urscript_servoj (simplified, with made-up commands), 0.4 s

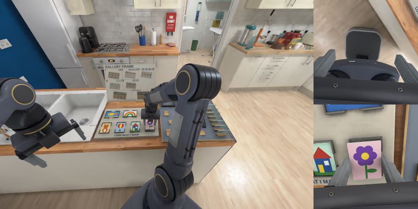R joints 17 9 -12 115 -18 42 29, 360 -394 54, 11 1 -99, -73 -67 -9, 55. L joints -48 24 -5 79 -13 91 44, 378 -6 281, 0 0 -100, 0 -100 0, 110. Torso joints 534. Base. Head -50 42. Camera 26 -65 645, 48 -57 -67, -77 -64 0
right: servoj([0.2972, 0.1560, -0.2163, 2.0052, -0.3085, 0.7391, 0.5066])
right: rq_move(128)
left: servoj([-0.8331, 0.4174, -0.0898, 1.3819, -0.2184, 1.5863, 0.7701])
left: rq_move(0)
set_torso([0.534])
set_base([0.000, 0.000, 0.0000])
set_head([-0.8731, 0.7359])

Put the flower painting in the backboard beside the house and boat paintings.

right: servoj([0.2998, 0.1630, -0.2171, 2.0075, -0.3063, 0.7283, 0.5039])
right: rq_move(151)
set_base([0.000, 0.000, 0.0002])
set_head([-0.8717, 0.7359])
